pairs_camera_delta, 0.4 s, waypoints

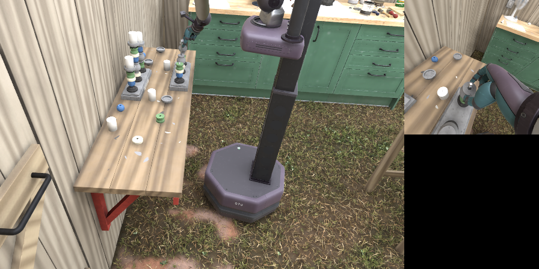R -108 -527 1650, -46 70 54, -7 -64 77, 23, tips 15 20 124, 14 71 125, 7 45 63, -10 43 56, -22 42 51. Base. Camera 1625, 6 -77 -64

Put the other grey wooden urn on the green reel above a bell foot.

position x=-1 y=+12 z=+11 rotation rx=-0.1 ry=+0.0 rz=+0.1 grip=+1 thumb thumb_x=+0 thumb_y=-2 thumb_z=+0 index index_x=+0 index_y=+2 index_z=+0 middle middle_x=+0 middle_y=+0 middle_z=+0 ring ring_x=+0 ring_y=+0 ring_z=+0 little little_x=+1 little_y=-1 little_z=+1
